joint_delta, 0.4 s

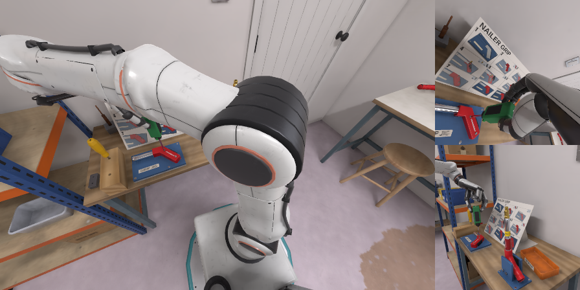R joints -49 6 89 -76 106 30, 491 256 243, -10 -34 -94, 94 -33 2, 36, tips 19 37 177, 33 93 178, 9 96 177, -14 60 79, -31 59 72. Torso joints 315. Base. Camera 13 135 615, 59 -18 -78, -29 -96 0

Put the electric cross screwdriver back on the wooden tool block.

R499445559549385467485t516537488i497484495m499483494r500500500l501500500
